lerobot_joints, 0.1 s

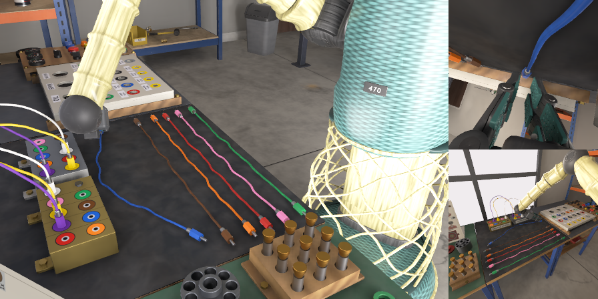R joints 126 30 11 91 -72 -95 -23, 670 -565 43, -54 -66 -51, 77 -63 0, 19. Torso joints 474. Base. Camera 1183 323 531, -66 -56 -51, -65 76 0
{"j1.pos": 126.2, "j2.pos": 29.6, "j3.pos": 10.7, "j4.pos": 90.7, "j5.pos": -71.5, "j6.pos": -94.6, "j7.pos": -23.0, "grip.pos": 17, "t1.pos": 473.9, "forward.pos": 0.0, "left.pos": 0.0, "turn_left.pos": 0.0}

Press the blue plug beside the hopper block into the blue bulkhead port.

{"j1.pos": 125.3, "j2.pos": 29.6, "j3.pos": 10.6, "j4.pos": 90.5, "j5.pos": -71.5, "j6.pos": -93.7, "j7.pos": -22.6, "grip.pos": 17, "t1.pos": 474.0, "forward.pos": 0.0, "left.pos": 0.0, "turn_left.pos": 0.0}
